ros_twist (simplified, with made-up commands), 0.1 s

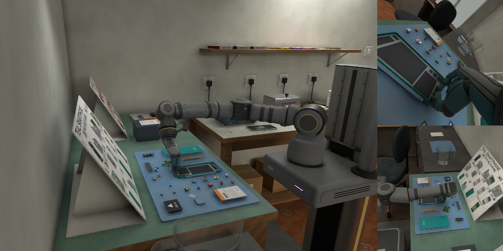R 552 -87 16, 0 1 -100, 7 100 1, 0, tips 15 31 91, 16 47 92, 5 37 54. Base. Camera 804 749 452, -32 -90 -30, -94 33 1

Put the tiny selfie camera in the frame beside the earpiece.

twist: {linear: {x: 0.000, y: 0.000, z: 0.000}, angular: {x: 0.00, y: 0.00, z: 0.00}}
gripper: {position: 0.000}
thumb: {thumb_x: 0.000, thumb_y: 0.000, thumb_z: 0.000}
index: {index_x: 0.000, index_y: 0.000, index_z: 0.000}
middle: {middle_x: 0.000, middle_y: 0.000, middle_z: 0.000}
cmd_vel: {linear: {x: 0.000, y: 0.000}, angular: {z: 0.00}}
